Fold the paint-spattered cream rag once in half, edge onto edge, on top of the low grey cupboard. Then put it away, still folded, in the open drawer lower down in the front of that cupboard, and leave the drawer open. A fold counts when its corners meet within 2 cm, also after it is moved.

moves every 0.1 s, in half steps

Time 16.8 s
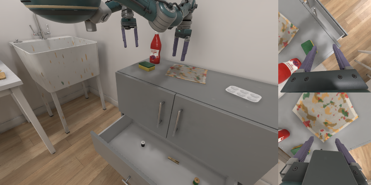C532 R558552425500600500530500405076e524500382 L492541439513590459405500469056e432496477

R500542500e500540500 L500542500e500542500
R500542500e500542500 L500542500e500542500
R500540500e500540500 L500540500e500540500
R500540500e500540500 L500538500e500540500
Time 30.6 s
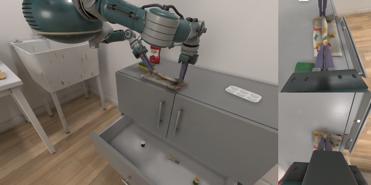C532 R556569391502599515436513424004e517506341 L523567418555569454436500423004e436528459

hold
hold
Re498510502
Re495530507
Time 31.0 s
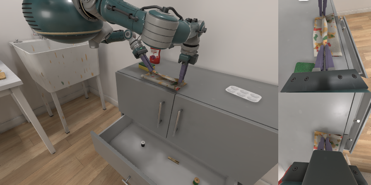C532 R556568391502599515436513424004e516507341 L523567418555570454436500424004e436528459

R500500500e491546511
Re490552517
R500500500498500500500e489552522
Re489548526
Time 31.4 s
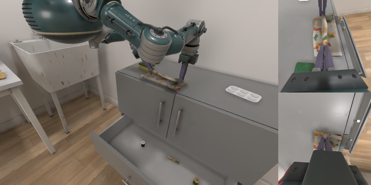C532 R556568391502599515436513424004e514517345 L523567418555570454436500424004e436528459

Re489544528
L500500500
hold
hold
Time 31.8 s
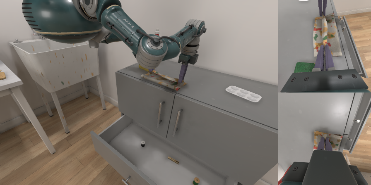C532 R556568391502599514436512424004e513522348 L523567418555570454436500424004e436528458

R505502509495498505500 L505500505
R510504515491498509500 L509502511
R511502511491500509500e529476520 L510504513
R506506503491502507500e522478513 L507508507
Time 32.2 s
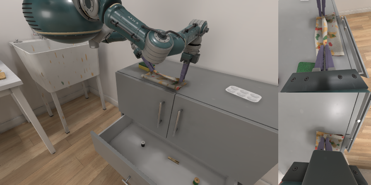C532 R557569393496600508436504423004e517519352 L524568420555570454435500424004e437527458

R502510500 L502510502
R500512502498500500540 L500510500500498500540
R498508500500500500540 L498508500500500500540
R498504498500500500540 L500504500502500500540
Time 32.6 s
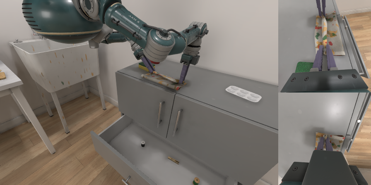C532 R557571393496600507436502423012e519518353 L524569420555570454436500423015e437527458

R500500500500500500540 L500500500502500500540
R500500500500500500536 L500500500500500500532
hold
R500500500 L500500500
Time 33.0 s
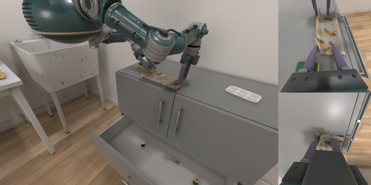C532 R557571393496600507436502423048e518518353 L524569421555570454436500423051e437527458

hold
hold
hold
R502476504498500502500e513482504 L504476503498496502500
R505454507497500504500e523466509 L507454507494490503500
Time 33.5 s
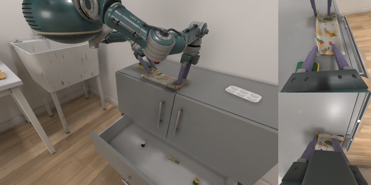C532 R557570393495600506436502423052e519517353 L524568421555570454437499423052e437527458

R509460511493500507500e525472525 L513460510492484503500
R508484513489500509500e521490542 L514484512488480504500
R506506515489500509500e516502548 L514504512488480504500
R506514515489500507500 L513516510489480505500
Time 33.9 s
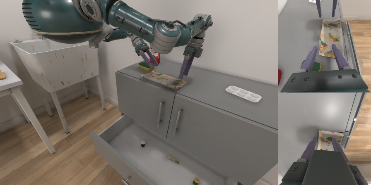C532 R559565396489599500436493423052e524514360 L527563423559568457447492416052e437526459

R506518513491500507500 L513518508489480505500
R505514511493500507500 L511514507490484503500e500502498
R503508508494500503500 L506508503e501498504
L502504502498496500500
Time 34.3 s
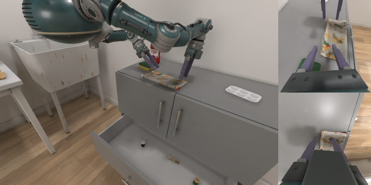C532 R560568398484599494437485424052e525515368 L529566424562567459457485411052e437526458

hold
hold
hold
R500504498 L500504498
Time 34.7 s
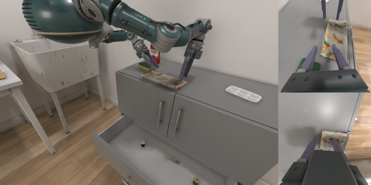C532 R560568398485599494437485424052e525515368 L529566424562567459458485411052e437527458

R498508496 L499508496
R495510495e499498490 L497510494
R496510497e498496488 L497510494500500498500
R496510497e501496490 L498510496
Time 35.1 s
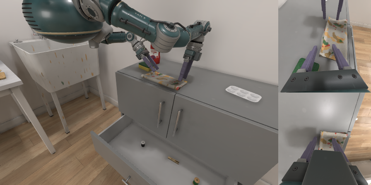C532 R559570397485599494437485424052e525515367 L529568423563566459457485411052e437528457

R496512497e499498490 L498510496
R496512497 L499510496
R498512498 L500512498
R500510500 L500510498
